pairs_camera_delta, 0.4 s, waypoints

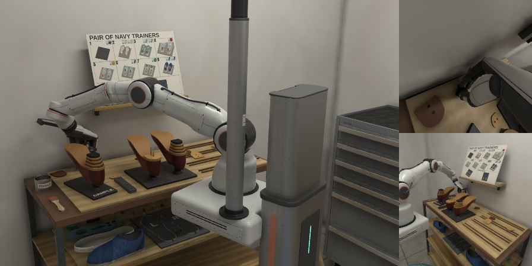R -522 128 1901, 1 96 27, 37 -25 90, 14, tips 21 53 176, 33 85 178, 9 93 178, -14 58 83, -30 58 75. Base. Camera 717, 0 -96 -29

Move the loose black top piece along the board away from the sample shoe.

position x=+43 y=-28 z=+0 rotation rx=+2.2 ry=+2.0 rz=+2.5 grip=-14 thumb thumb_x=+2 thumb_y=+11 thumb_z=-3 index index_x=-1 index_y=-4 index_z=-1 middle middle_x=+0 middle_y=-7 middle_z=-3 ring ring_x=-1 ring_y=+2 ring_z=-3 little little_x=+0 little_y=+1 little_z=-2 | base forward=+0 left=+0 turn_left=+0.0
